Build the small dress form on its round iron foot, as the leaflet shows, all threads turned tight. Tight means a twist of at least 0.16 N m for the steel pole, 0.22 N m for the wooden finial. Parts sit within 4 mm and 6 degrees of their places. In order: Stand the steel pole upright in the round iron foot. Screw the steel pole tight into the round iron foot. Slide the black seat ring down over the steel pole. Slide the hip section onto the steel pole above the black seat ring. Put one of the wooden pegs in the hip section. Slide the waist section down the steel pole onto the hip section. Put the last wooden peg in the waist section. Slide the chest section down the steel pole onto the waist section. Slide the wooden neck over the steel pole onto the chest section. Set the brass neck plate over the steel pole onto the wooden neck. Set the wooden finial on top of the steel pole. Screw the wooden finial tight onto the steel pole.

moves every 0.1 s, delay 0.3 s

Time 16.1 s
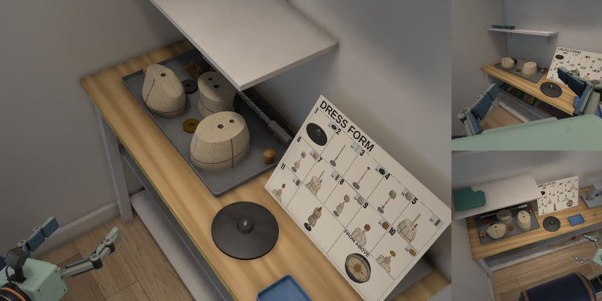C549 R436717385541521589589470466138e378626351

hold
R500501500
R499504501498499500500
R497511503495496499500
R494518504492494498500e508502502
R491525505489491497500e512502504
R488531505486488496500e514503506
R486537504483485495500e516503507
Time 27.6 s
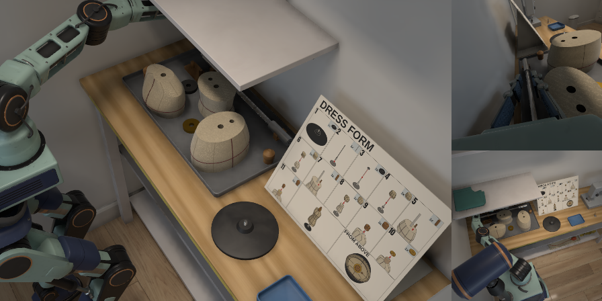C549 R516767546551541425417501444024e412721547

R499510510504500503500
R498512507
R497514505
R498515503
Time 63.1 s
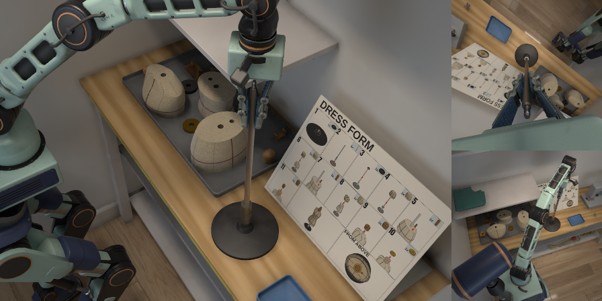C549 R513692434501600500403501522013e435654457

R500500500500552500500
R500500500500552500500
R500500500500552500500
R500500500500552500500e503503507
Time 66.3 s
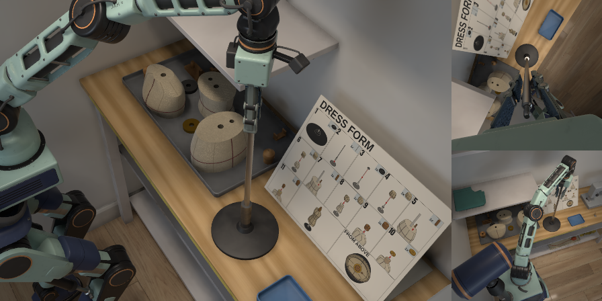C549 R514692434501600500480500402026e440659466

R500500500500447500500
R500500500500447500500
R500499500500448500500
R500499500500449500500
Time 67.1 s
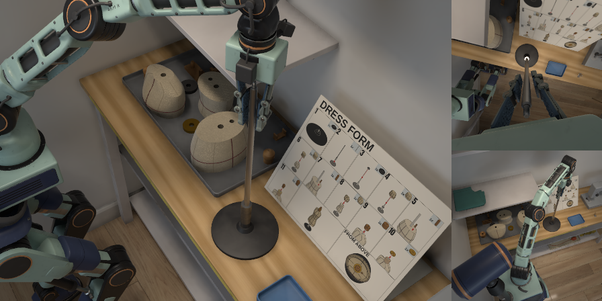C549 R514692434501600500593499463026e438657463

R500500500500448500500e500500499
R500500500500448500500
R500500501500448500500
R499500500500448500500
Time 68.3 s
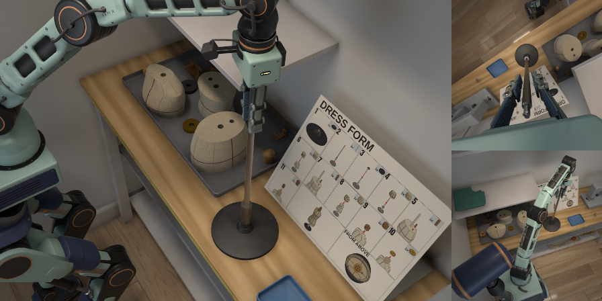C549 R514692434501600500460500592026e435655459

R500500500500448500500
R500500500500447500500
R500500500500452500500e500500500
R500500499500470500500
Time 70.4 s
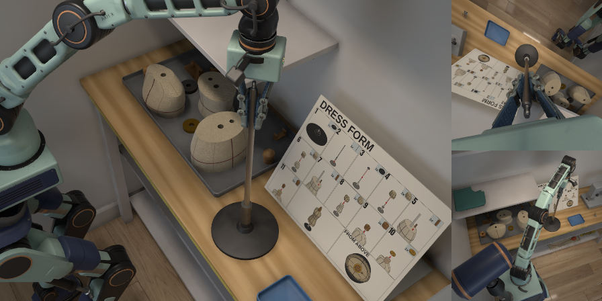C549 R513692434501600500405501532013e435654458

R500500500500552500500
R500500500499552500500
R500500500499552500500
R500500500500552500500
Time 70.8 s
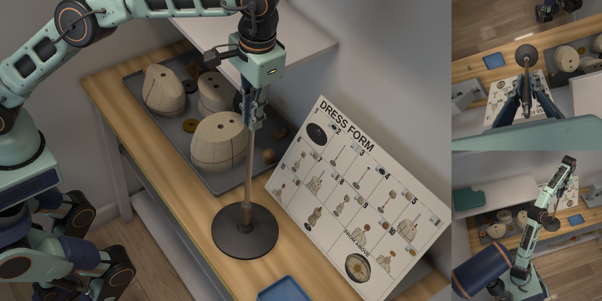C549 R513692434501600500455500590013e435655459

R500500500500553500500
R500500500500552500500
R500500500500552500500
R500500500500552500500e504504506
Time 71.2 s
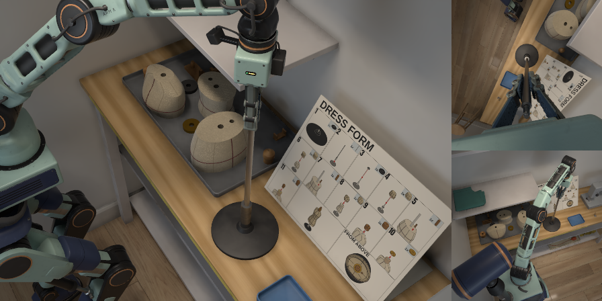C549 R513692434501600500532500595013e436655460

R500500500500551500500
R500500500499552500500
R500500500499552500500
R500500500500553500500
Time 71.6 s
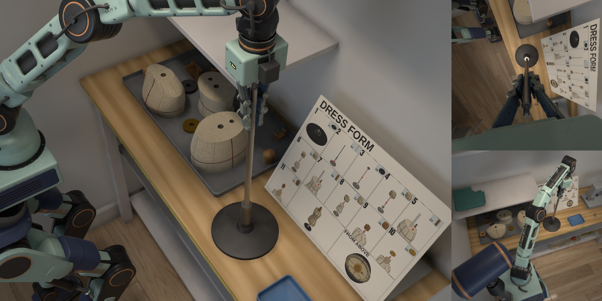C549 R513692434501600501590499544013e437656462

R500500500500552500500
R500500500500551500500
R500500500500551500500
R500500500500552500500
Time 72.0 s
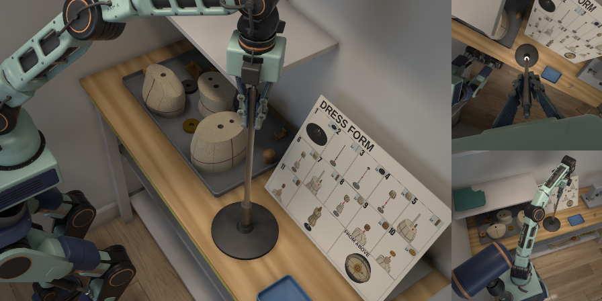C549 R514692434501600500594499467013e438657464

R500500500500552500500
R500500500500552500500
R500500500500548500500
R500500500500530500500
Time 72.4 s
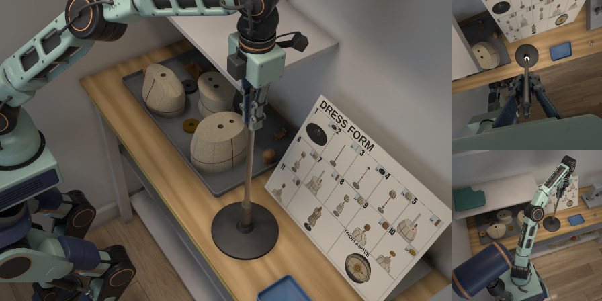C549 R514693434501600500544500410013e438658465

R500500500500511501500
hold
R500500500500500500500
hold
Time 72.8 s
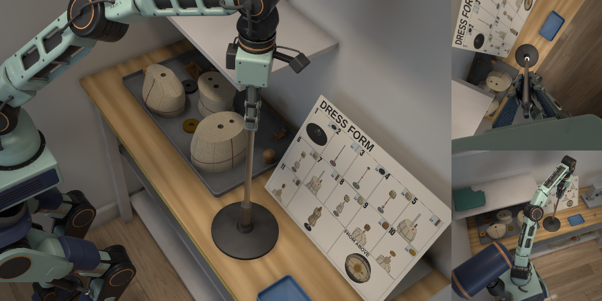C549 R514693434502600500481500402013e439658466

hold
R500500500500500500531
hold
hold
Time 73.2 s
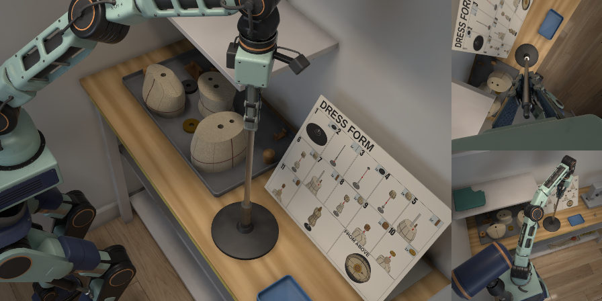C549 R514693434501600500479500402013e439659465

hold
hold
hold
hold
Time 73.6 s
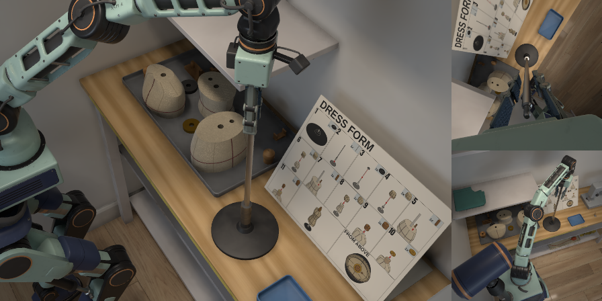C549 R514693434501600500479500402039e439659465

R499501500499498497500
R498502499499495493500e483482526
R495501500498493489500
R495503498498492487500
R494505498498491486500
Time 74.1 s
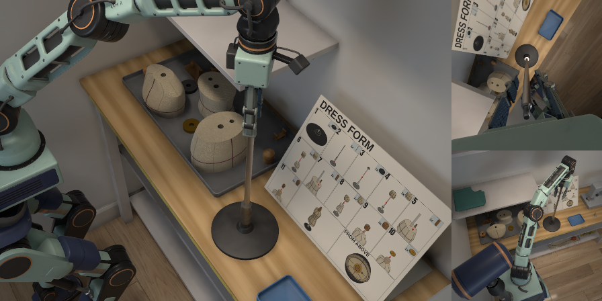C549 R514693433503600500480500402044e438657467

R495508498498490486500
R495511499499489486500
R495515498499489486500
R495521498500489487500
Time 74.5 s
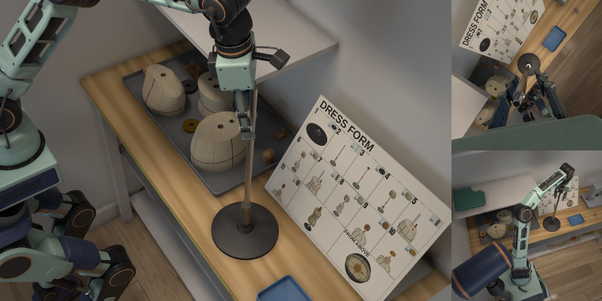C549 R512695433521598499492501400044e424646479

R495528499501489487500
R496537498501489488500
R496544498501488490500
R497548498502489492500
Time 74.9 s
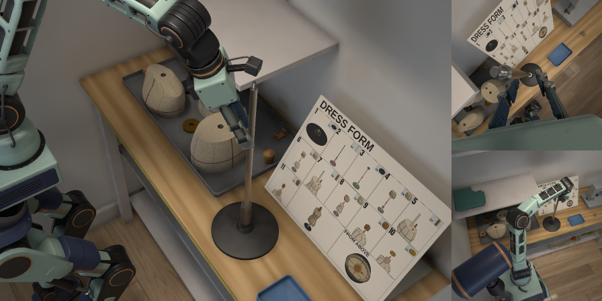C549 R510702432541591504509501400044e409637479

R497550498502490494500
R498550497501491496500
R499551497500492498500e530515493
R499551498500492499500e532518492
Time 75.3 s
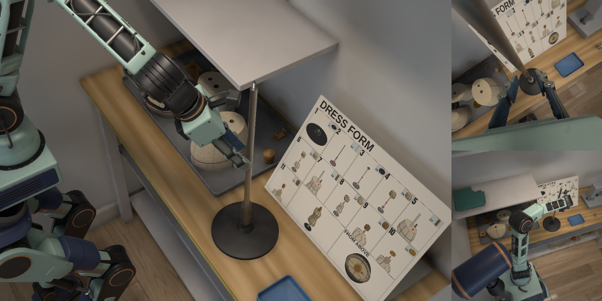C549 R508720432553583514526500403044e405634473

R499551499501492498500e532520489
R499550498501493498500
R499549498501493498500
R501542500502494495500
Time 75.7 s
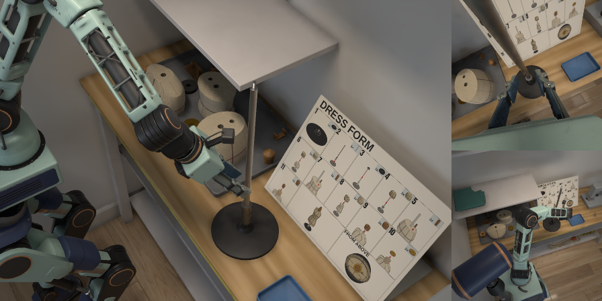C549 R508742431554581522538500408044e417640469

R503534500503495493500
R504518501503497493500
R504504502503499494500
R502498502502500496500
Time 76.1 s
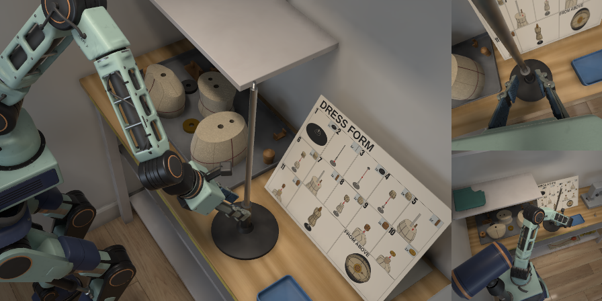C549 R508763430555578530548500412044e431650462

hold
hold
hold
hold
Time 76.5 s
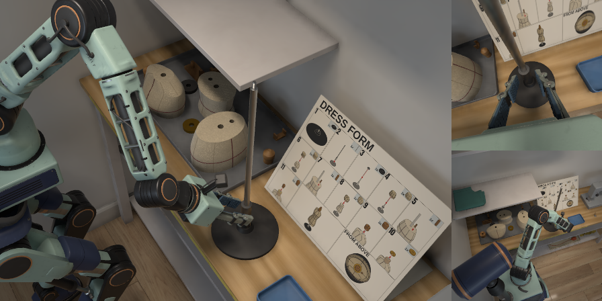C549 R509768430561572534550499413044e434654457

R504506502
R509512505
R510515506
R508512505
R504507503
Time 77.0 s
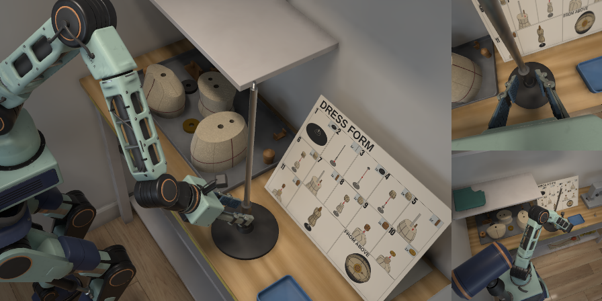C549 R510768431561572534550499413044e435655457

hold
R500500500
R500500500500500500460
R500500500500500500460
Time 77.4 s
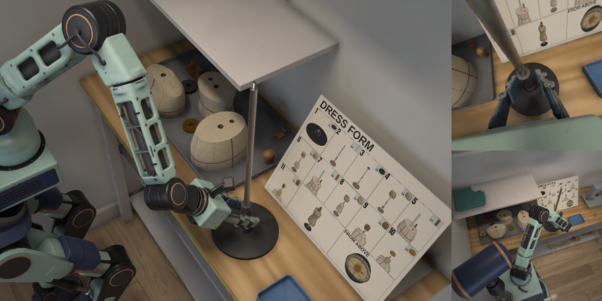C549 R513774433561572534550499413044e438658457

R500500500500500500460
R500500500500500500468
hold
hold
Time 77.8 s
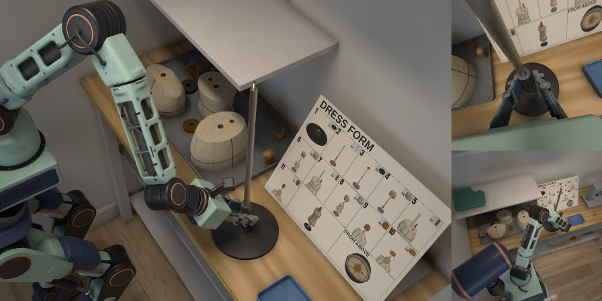C549 R513774433561572534550499413026e438658457

R500500500500502500500
R500499500500507500500
R500499500500513500500
R501499500500516500500
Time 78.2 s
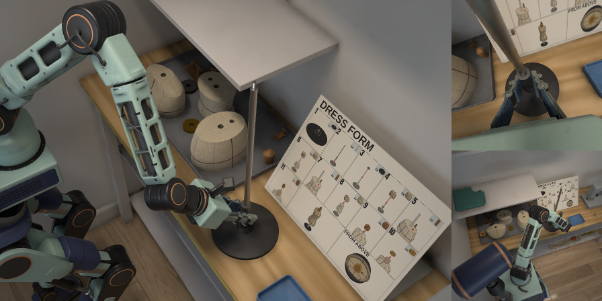C549 R513774433561572534550499413025e438658457

R500499500500516500500
R500499500500516500500
R500499500500516500500
R500499500500517500500e496495519
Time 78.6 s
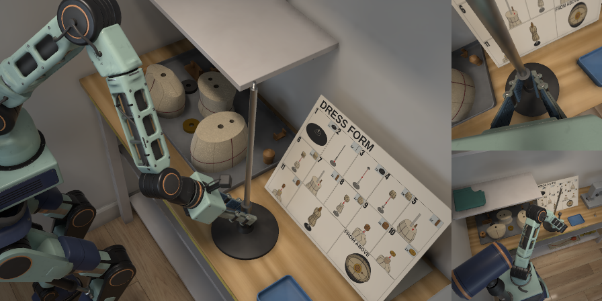C549 R513774433566572522533499405025e436655461

R500499500500517500500
R500499500500517500500
R500499500500517500500
R499499500500517500500
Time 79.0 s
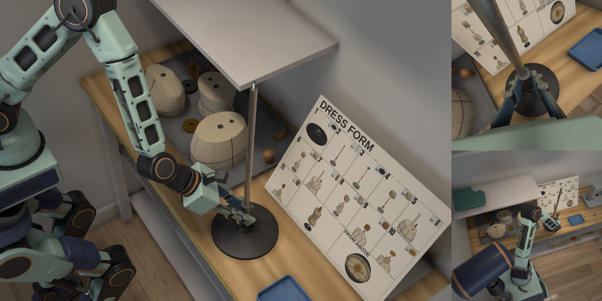C549 R514774434570571506509500400025e433652468

R498499500500516500500
R498499500500510500500
hold
R498499501
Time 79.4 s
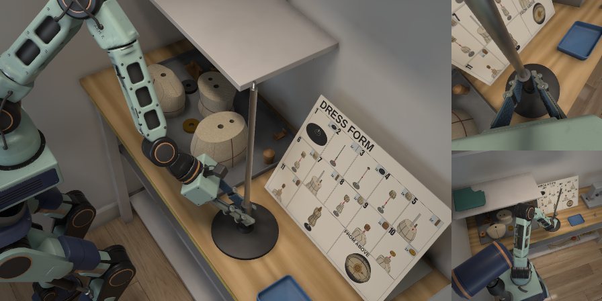C549 R514774434569571489485500401025e432652476

hold
R498499501500501501540
R498499501500501500540
R499500501500500500538
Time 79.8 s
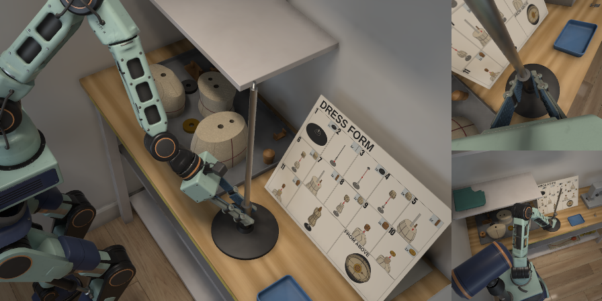C549 R514774434569571486480500402024e432652480

hold
hold
hold
R499499500
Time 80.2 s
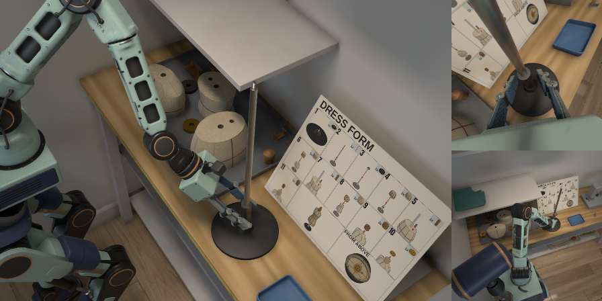C549 R513774434568571485479500402058e431652481

R491493502501498500500
R480487505501496501500
R471482510501491501500
R468480515501485501500
R472481520501482501500
